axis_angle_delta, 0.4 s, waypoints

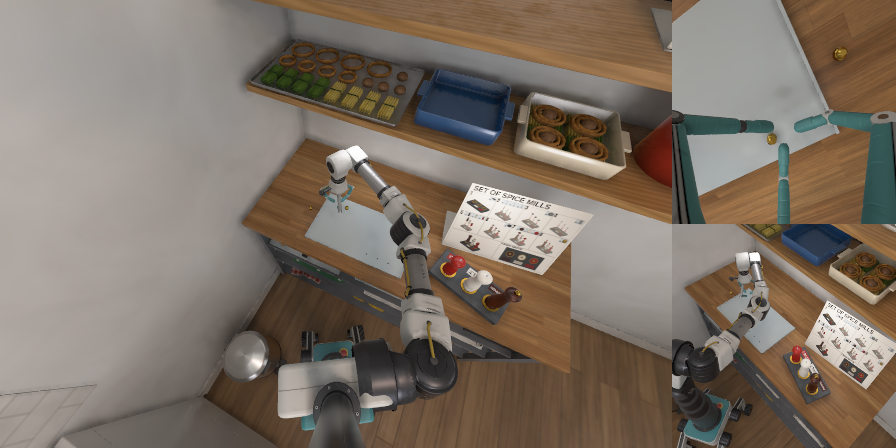R 703 -81 36, 0 0 -100, 100 0 0, 30, tips 0 -22 167, 19 11 167, -18 10 167. Base. Camera 70 -12 1010, 48 -4 -87, -10 -100 0

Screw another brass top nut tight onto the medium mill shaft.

position: 0.0 0.0 0.0; rotation: -0.93 0.36 -0.02 0.1; thumb: 0.0 0.1 0.0; index: 0.0 0.0 0.0; middle: 0.0 0.0 0.0
base: 1.6 -1.1 9.8
